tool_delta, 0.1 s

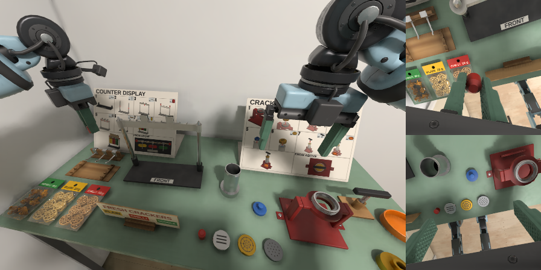R 187 197 231, 0 100 0, 99 0 -17, 110. L -315 221 346, 0 100 -1, 79 -1 -61, 21. Base. Camera 491, 0 59 81, 100 0 0

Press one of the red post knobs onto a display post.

R500500500 L544476481500501482479 B500500500
